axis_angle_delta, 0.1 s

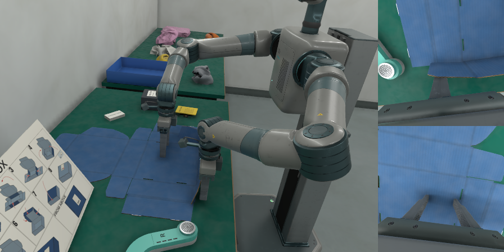R 577 82 15, 0 0 -100, -10 -99 0, 80. L 431 380 30, 0 0 -100, -11 -99 0, 0. Base. Camera 549 1133 715, -6 -87 -48, -100 2 8

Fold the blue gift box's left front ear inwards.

right position: 0.1 0.0 -0.8; rotation: -0.72 -0.55 -0.42 0.4; gripper: 8.0
left position: 5.0 -0.9 -0.1; rotation: -0.99 -0.15 -0.06 0.2
base: 0.0 0.0 0.0
